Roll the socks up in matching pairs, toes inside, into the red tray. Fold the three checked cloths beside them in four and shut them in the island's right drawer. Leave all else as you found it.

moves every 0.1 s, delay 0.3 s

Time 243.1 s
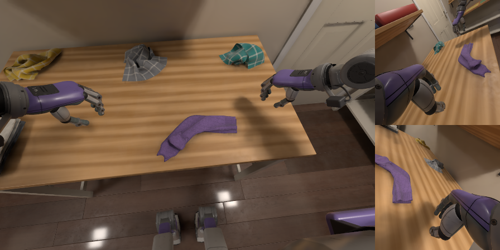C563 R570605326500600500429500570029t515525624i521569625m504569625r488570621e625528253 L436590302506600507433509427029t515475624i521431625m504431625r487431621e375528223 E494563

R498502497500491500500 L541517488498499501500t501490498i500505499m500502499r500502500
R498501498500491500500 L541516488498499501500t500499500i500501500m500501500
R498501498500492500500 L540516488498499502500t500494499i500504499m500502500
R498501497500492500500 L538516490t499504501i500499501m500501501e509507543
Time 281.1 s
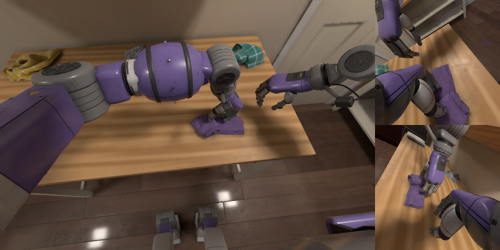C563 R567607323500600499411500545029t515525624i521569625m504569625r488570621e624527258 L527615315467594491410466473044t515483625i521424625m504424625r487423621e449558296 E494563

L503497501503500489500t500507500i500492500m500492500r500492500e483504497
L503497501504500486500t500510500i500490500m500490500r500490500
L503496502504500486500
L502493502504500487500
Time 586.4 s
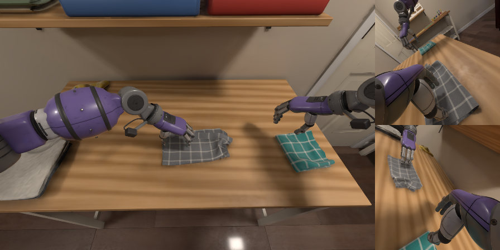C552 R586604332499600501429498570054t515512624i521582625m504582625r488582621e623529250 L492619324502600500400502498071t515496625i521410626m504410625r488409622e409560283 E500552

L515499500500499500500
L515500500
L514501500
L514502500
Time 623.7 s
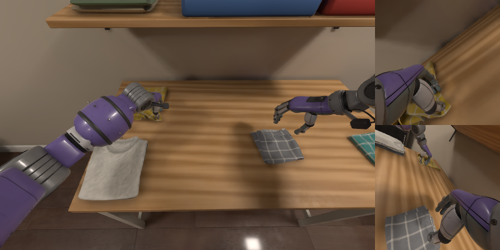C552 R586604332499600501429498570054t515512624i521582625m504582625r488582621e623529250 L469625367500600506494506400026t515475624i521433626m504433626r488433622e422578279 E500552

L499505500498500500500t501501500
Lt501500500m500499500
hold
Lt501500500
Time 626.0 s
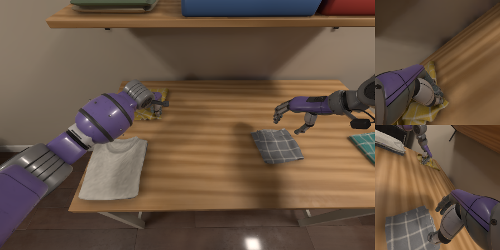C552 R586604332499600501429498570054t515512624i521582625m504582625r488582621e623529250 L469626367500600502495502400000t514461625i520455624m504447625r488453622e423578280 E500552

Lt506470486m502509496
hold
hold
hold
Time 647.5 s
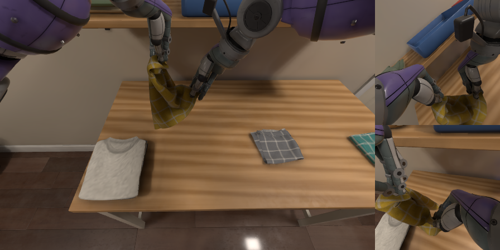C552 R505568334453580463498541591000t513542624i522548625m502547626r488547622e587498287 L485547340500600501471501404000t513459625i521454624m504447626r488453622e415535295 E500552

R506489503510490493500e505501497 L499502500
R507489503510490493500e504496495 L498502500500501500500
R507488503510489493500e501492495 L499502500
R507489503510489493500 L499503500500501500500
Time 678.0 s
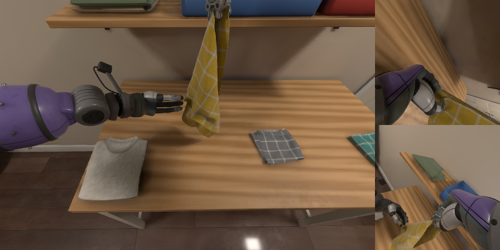C552 R514524336500600500457500590000t513543623i522549625m502548626r488547622e590490280 L495578336600500508506426434031t515476624i521431625m504430625r487430622e391545271 E500552

L507500501
hold
hold
hold
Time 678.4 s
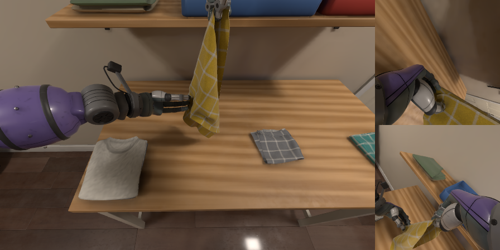C552 R514524336500600500457500590000t513543623i522549625m502548626r488547622e590490280 L500578336600500508506426433031t515476624i521431625m504430625r487430622e393548274 E500552

hold
hold
hold
hold
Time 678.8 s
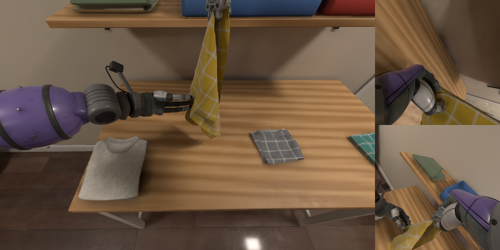C552 R514524336500600500457500590000t513543623i522549625m502548626r488547622e590490280 L500578336600500509506426433031t515476624i521431625m504430625r487430622e393548274 E500552

hold
hold
hold
hold
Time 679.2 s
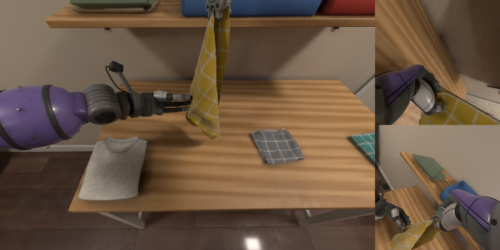C552 R514524336500600500457500590000t513543623i522549625m502548626r488547622e590490280 L500578336600500509506426433031t515476624i521431625m504430625r487430622e393548274 E500552

hold
hold
hold
hold
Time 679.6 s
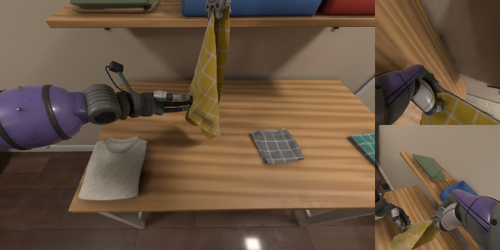C552 R514524336500600500457500590000t513543623i522549625m502548626r488547622e590490280 L500578336600500509506426433031t515476624i521431625m504430625r487430622e393548274 E500552

hold
hold
hold
hold
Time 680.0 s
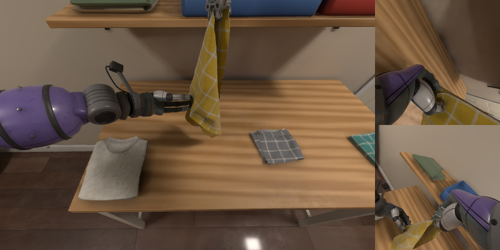C552 R514524336500600500457500590000t513543623i522549625m502548626r488547622e590490280 L500578336600500509506426433031t515476624i521431625m504430625r487430622e393548274 E500552

hold
hold
hold
hold
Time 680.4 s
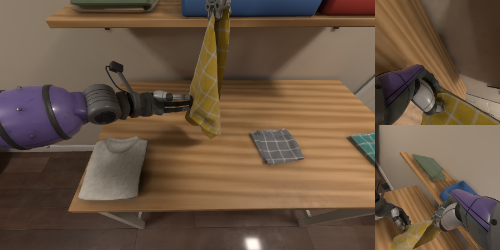C552 R514524336500600500457500590000t513543623i522549625m502548626r488547622e590490280 L500578336600500509506426433031t515476624i521431625m504430625r487430622e393548274 E500552

hold
hold
hold
hold
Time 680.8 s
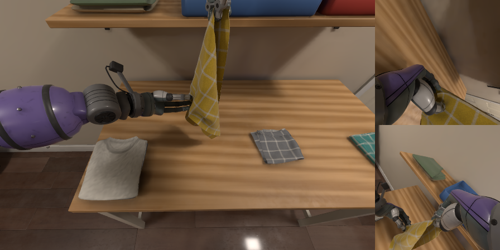C552 R514524336500600500457500590000t513543623i522549625m502548626r488547622e590490280 L500578336600500509506426433031t515476624i521431625m504430625r487430622e393548274 E500552

hold
hold
hold
L501501501t500496500i500505500m500505500r500505500
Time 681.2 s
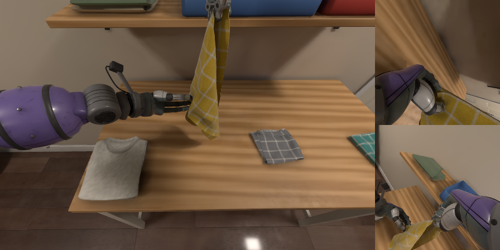C552 R514524336500600500457500590000t513543623i522549625m502548626r488547622e590490280 L500578336600500509506426433031t515476624i521431625m504430625r487430622e393548274 E500552

L502501502
L503502502t500496500i500505500m500505500r500505500
L503502502t500496500i500505500m500505500r500505500
Li500505500m500505500r500505500
L501500501t500497500i500505500m500505500r500505500
L501500501t500497500i500505500m500505500r500505500
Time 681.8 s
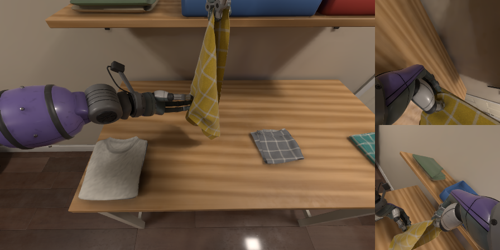C552 R514524336500600500457500590000t513543623i522549625m502548626r488547622e590490280 L501578337600500508506426433021t515472624i521436625m504436625r487435622e394549274 E500552

Lt500496500i500505500m500505500r500505500
Lt500496500i500506500m500505500r500505500
Lt500496500i500506500m500505500r500505500
Lt500496500i500506499m500505500r500505500
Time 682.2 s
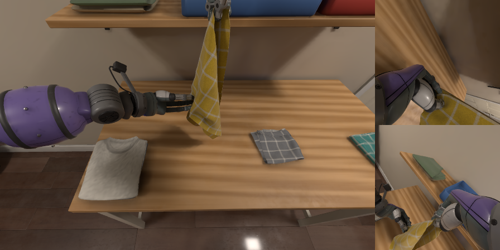C552 R514524336500600500457500590000t513543623i522549625m502548626r488547622e590490280 L501578337600500508506426433011t515468624i521443626m504442625r487442622e395549275 E500552

Lt499496500i500506498m500505499r500506500
Lt499496500m500506500r500505500
Lt500494500i500504499
Lt500497499i499500500m500502499
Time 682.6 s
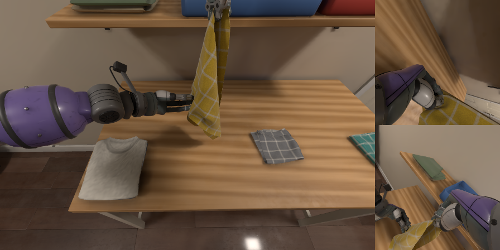C552 R514524336500600500457500590000t513543623i522549625m502548626r488547622e590490280 L501578337600500508506426433000t516464624i521449625m504448626r487448622e395549275 E500552

Lt501485495i499508497m501505496
Lt502474490i498514494m501509495
Lt503468486i498518492m501511495
hold
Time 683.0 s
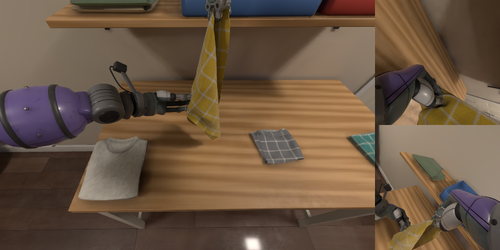C552 R514524336500600500457500590000t513543623i522549625m502548626r488547622e590490280 L501578337600500508506426433000t515464625i521449626m504450626r487453622e395549275 E500552

Lm501511494
hold
L500500500
Lt502470486
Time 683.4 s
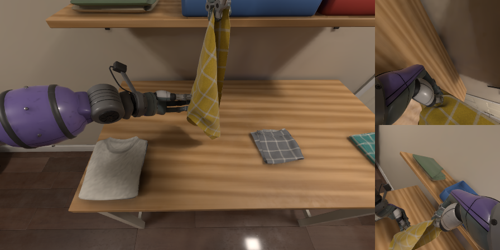C552 R514524336500600500457500590000t513543623i522549625m502548626r488547622e590490280 L501578337600500508506426433000t516460625i521450626m506450627r487453622e394549275 E500552

hold
hold
hold
hold
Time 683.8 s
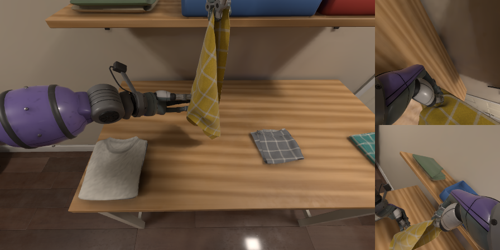C552 R514524336500600500457500590000t513543623i522549625m502548626r488547622e590490280 L501578337600500509506426433000t517461625i521450626m508450626r487453622e394549275 E500552

hold
hold
hold
hold
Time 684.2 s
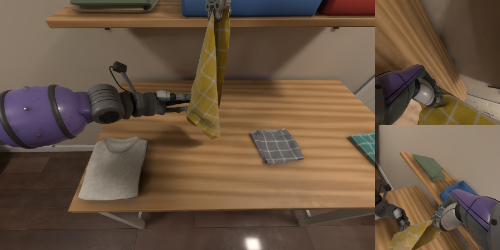C552 R514524336500600500457500590000t513543623i522549625m502548626r488547622e590490280 L501578337600500509506426433000t517461625i521450626m508450626r487453622e394549275 E500552

hold
hold
hold
hold
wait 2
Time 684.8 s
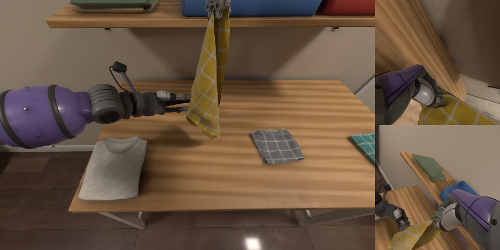C552 R514524336500600500457500590000t513543623i522549625m502548626r488547622e590490280 L501578337600500509506426433000t517461625i521450626m508450626r487453622e394549275 E500552

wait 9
R502501500500501500500 L497497501503503505500
R504503501500502500500 L494494502505506509500
R505503502 L492491502506507512500e498470506
R506503502500502500500 L492492501506507512500
R506503502 L493492501507508512500
R505504501 L493493502506508512500
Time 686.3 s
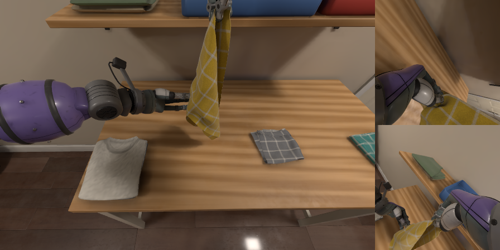C552 R515525337500600500459500591000t513543623i522549625m502548626r488547622e591491280 L500577338600508503508429430000t517461625i521450626m508450626r487453622e394542276 E500552

R505503501500502500500 L493492502506508512500i498518492
R505503502 L494492502506507512500
R505503502500502500500 L494492501506507512500
R506503502 L494491501507507513500
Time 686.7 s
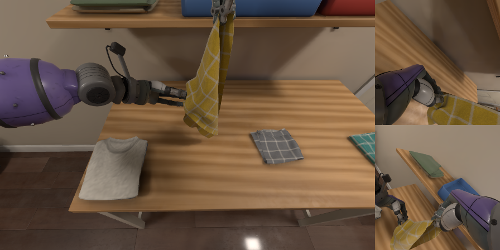C552 R517527337500600500460500592000t513543623i522549625m502548626r488547622e593492279 L496575338597525494512438423000t517461625i521451625m508450626r487453622e394534277 E500552

R507504501500502500500 L494490502507508513500
R507505501 L495489502507508513500
R507505502500502500500 L495488503507508513500
R507505502500502500500 L495488502506508512500e505483504
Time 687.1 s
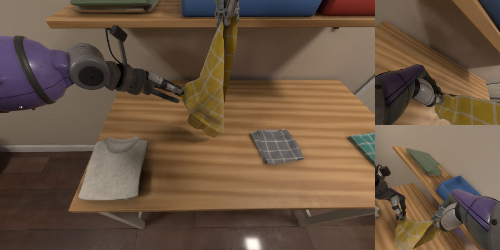C552 R519528338500600500463500593000t513543623i522549625m502548626r488547622e594493279 L493572338590543488514448416000t516461625i521452625m508451626r487453622e394529278 E500552

R507505502500502500500 L496488502506507512500e505483504
R508505502500502500500 L496488502507508513500
R509506502500502500500 L496489502507508513500
R508505502500502500500 L496488502507508513500
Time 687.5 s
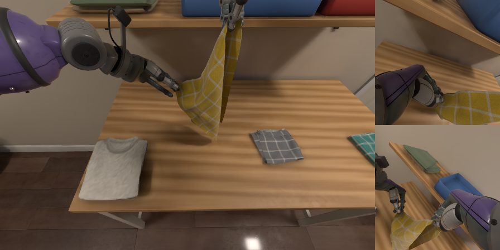C552 R522530339500600500465500594000t513543623i522549625m502548626r488547622e596494278 L491568339579559483512458410000t516461625i521452625m508451626r487453622e396523280 E500552

R507506502500502500500 L496489502507507513500
R507505502500503500500 L495488502507508513500
R508505501 L496488501506508513500
R508505501500502500500 L497488501506508512500
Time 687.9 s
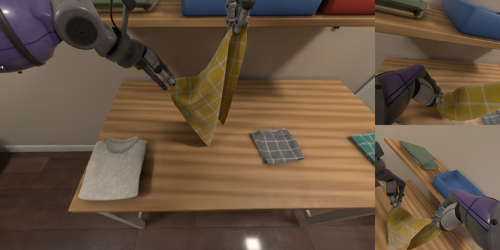C552 R526532339500600500468500595000t513543623i522549625m502548626r488547622e598496277 L489563340564575482509470405000t516461625i521452625m508451626r487453622e398517281 E500552

R507507502500502500500 L497487501507508513500
R506508502500503500500 L498486502507508513500
R506509502500503500500 L498485502507508513500
R506509502500503500500e502501498 L498485502507507513500e509482502
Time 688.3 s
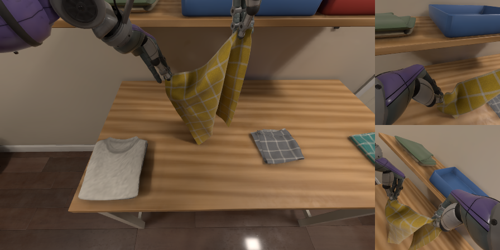C552 R529534340500600500471500596000t513543623i522549625m502548626r488547622e600497276 L486559340547586483502480402000t515460625i521452625m508451626r487453622e401512282 E500552

R505510502e502500498 L498484501507507513500
R505509502500502500500e502502499 L499484501507508513500
R506509502500503500500 L499486501506508513500
R506509503500503500500 L498486502506508513500
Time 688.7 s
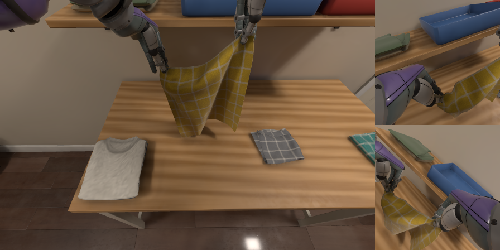C552 R531538341500600500474500597000t513543623i522549625m502548626r488547622e601498275 L485553341529595488494490401000t515460625i521452625m508451626r487453622e404505283 E500552

R506509503500502500500 L498485502507508513500
R505508502500502500500 L498486501506507512500
R503506501 L499492500504505508500
R501502500
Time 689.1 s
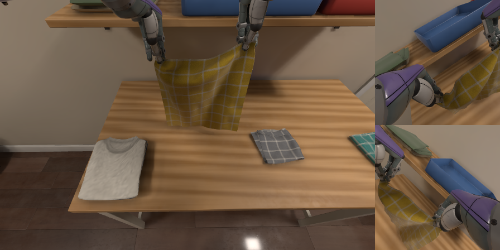C552 R533542342500600500478500597000t513543624i522549625m502548626r488547622e602500275 L483547342510599495484497401000t515460625i521453625m508451626r487453622e408500284 E500552

hold
L500500500
hold
hold
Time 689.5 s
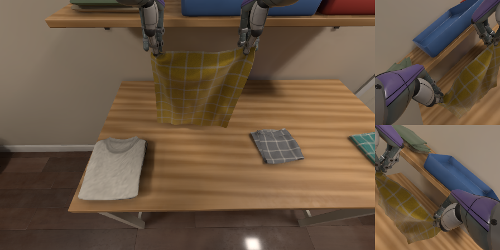C552 R535544342500600500479500598000t513543624i522549625m502548626r488547622e602501275 L482544342500600500479500402000t515460625i521453625m508451626r487453622e409498284 E500552

hold
R500500500
hold
hold
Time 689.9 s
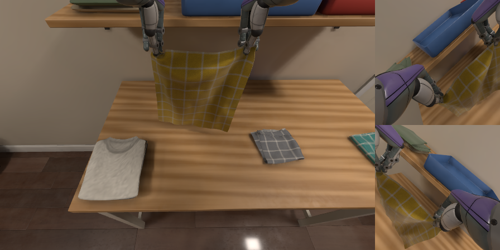C552 R535544342500600500479500598000t513543624i522549625m502548626r488547622e602501275 L482544342500600500479500402000t515460625i521453625m508451626r487453622e409498284 E500552

hold
hold
hold
hold
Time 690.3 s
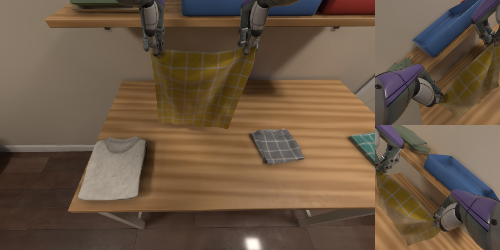C552 R535544342500600500479500598000t513543623i522549625m502548626r488547622e602501275 L482544342500600500479500402000t515460625i521453625m508451626r487453622e409498284 E500552

hold
hold
hold
hold
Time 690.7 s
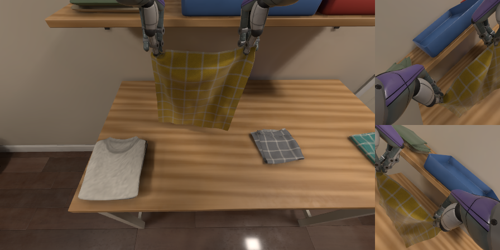C552 R535544342500600500479500598000t513543623i522549625m502548626r488547622e602501275 L482544342500600500479500402000t515460625i521453625m508451626r487453622e409498284 E500552

hold
hold
R503504503 L499506503
R505509506 L498511506
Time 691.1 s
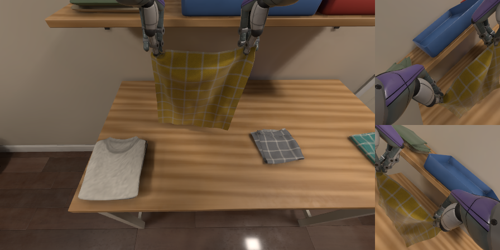C552 R535544342500600500479500598000t513543623i522549625m502548626r488547622e602501275 L482544342500600500479500402000t515460625i521453625m508451626r487453622e409498284 E500552

R507512508 L497515508
R506512508 L497514508
R507511508 L497514508
R506510507 L497513507
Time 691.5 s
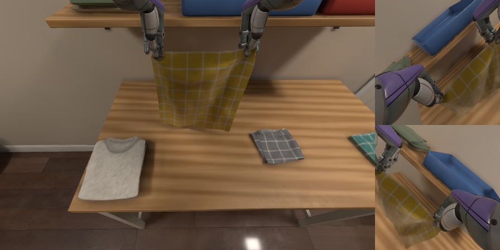C552 R536547344500600500479500598000t513543623i522549625m502548626r488547622e603502276 L482547344500600500479500402000t515460625i521453625m508451626r487453622e409500285 E500552

R504510504 L498512504e500502501
R502509501 L499511501
R501508499 L500508499
R500509497 L500509497
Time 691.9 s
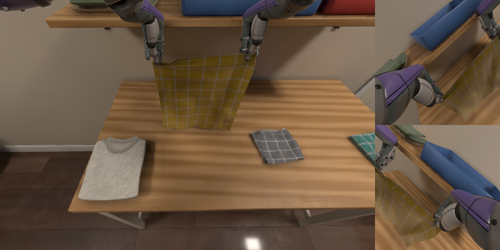C552 R538551347500600500479500598000t513543623i522549625m502548626r488547622e604505276 L481553347500600500479500402000t515460625i521453625m508451626r487453622e409503286 E500552

R500508493 L499508493
R500507489 L499507489
R501507486e505500494 L500506486
R501507485 L500506485
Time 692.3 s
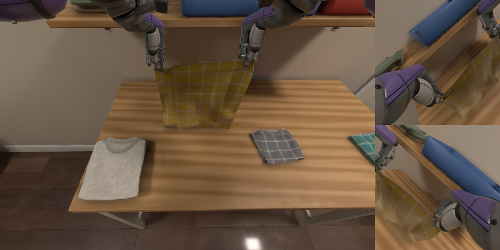C552 R539555346500600500479500598000t513543623i522549625m502548626r488547622e605506276 L481557346500600500479500402000t515460625i521453625m508451626r487453622e408504286 E500552

R500507486499500500500 L500507486499500500500
R500508488 L499508487
R500508488498500499500 L499508488498500501500
R500508487 L500508488
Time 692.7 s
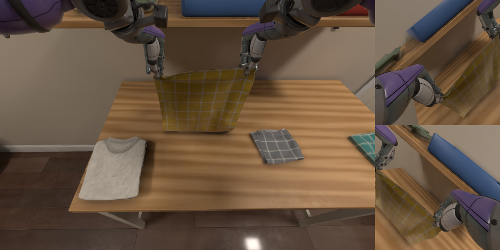C552 R538558340500600500479500598000t513543623i522549625m502548626r488547622e607507274 L481560340501600500479500402000t515460625i521453625m508451626r487453622e406505285 E500552

R501508487498501500500 L500508487498500501500
R501508488498501500500 L500507487498500500500
R500508488497500499500 L500508488498500501500
R500509488497500499500 L499508489497500501500
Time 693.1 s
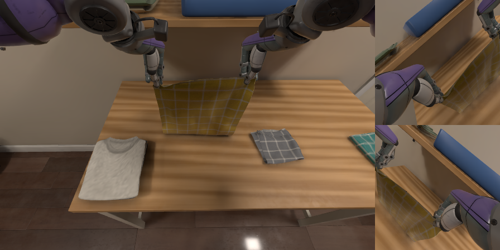C552 R539561335500600498479502598000t513543623i522549625m502548626r488547622e608508272 L481563335500600498479498402000t515460625i521453625m508451626r487453622e405506284 E500552

R500509488497500499500 L499509488497500501500e500498499
R501509488497500499500 L500509488497500501500
R500509488497500499500 L500508488497500501500
R500509488497500500500e501500498 L500509488496500501500
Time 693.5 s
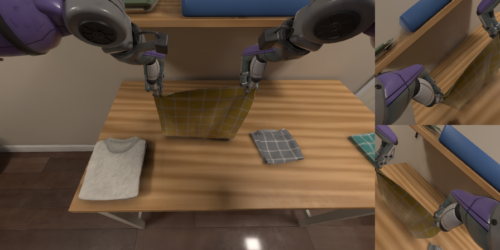C552 R539565329501600494480506598000t513543623i522549625m502548626r488547622e609510271 L481566329499600494479494402000t515460625i521453625m508451626r487453622e405506284 E500552

R500509489497500500500 L499509489
R500509488497500499500 L500509488497501500500
R501509488496500499500 L500509488496500501500
R500510488496500499500 L500510487496500501500
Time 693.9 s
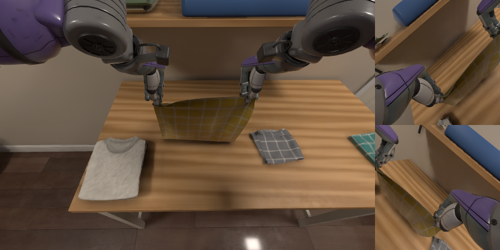C552 R538569324502599490480510597000t513543623i522549625m502548626r488547622e610510271 L481570324498599490479490403000t515460625i521453625m508451626r487453622e404507284 E500552

R500511488496500499500 L500510487496500501500
R500511487496500499500 L499510488496500501500
R500510487496500499500 L500510488496500501500
R501510488496500499500 L500511487496501501500
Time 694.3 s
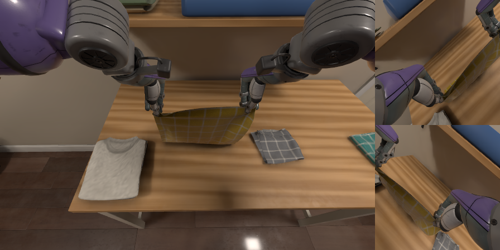C552 R538573319503599485480515597000t513543623i522549625m502548626r488547622e610511271 L481574319497599485479485403000t515460625i521453625m508451626r487453622e404508284 E500552

R501511488496500499500 L500510488496501501500
R500511488496500499500 L500510488496500501500
R500511487496500499500 L500510487496500501500
R500510487496500499500e500500500 L499511487496500501500e502500502
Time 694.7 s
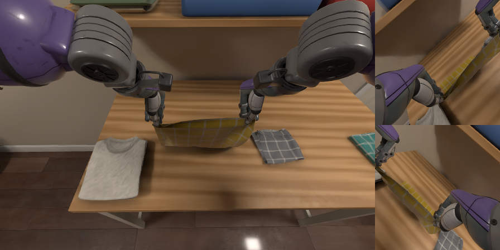C552 R539577314504598479480521596000t513543623i522549625m502548626r488547622e611513271 L481578314496598479479479404000t515460625i521452625m508451626r487453622e404510285 E500552

R500511488496500499500 L499511488496500501500
R500511488496500499500 L500511488496500501500
R500513488496500499500 L500512487496500501500
R500512488496500499500 L500512487496500501500
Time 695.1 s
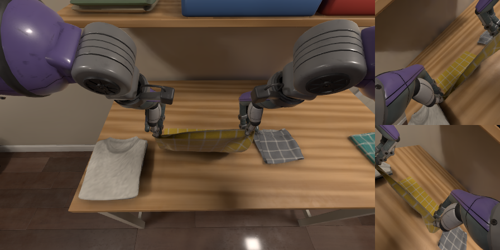C552 R539582308505596474481526594000t513543623i522549625m502548626r488547622e611514271 L481583308495596474480474406000t515460625i521452625m508451626r487453622e405511286 E500552

R500512487495500499500 L500512487495500501500
R501512487495499499500 L500511488495500501500
R501513487496499499500 L500512488496500501500
R500512488496500499500 L500512488496500501500
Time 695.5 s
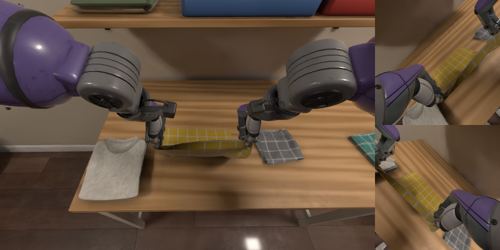C552 R538587303507595468481532593000t513543623i522549625m502548626r488547622e611516272 L481587303494595468480468407000t515460625i521452625m508450626r487453622e406513287 E500552

R500512489496500499500 L499512489496500501500
R500512490496500499500 L499512489496500501500
R500512491496500499500e498501504 L500511490496500501500
R500512490496500499500 L500512490496500501500e505504504
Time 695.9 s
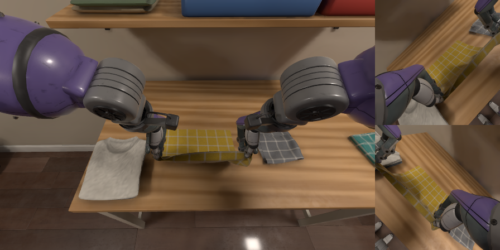C552 R539592297508592463481538590000t513544623i522549625m502549626r488547622e610518273 L481592297492592463481462410000t515460625i521452625m508450626r487453622e407516288 E500552

R500512490496500499500 L500512490496500501500
R500511491496500499500 L500510491496501501500
R500507495 L500507495
R500503498 L499503498
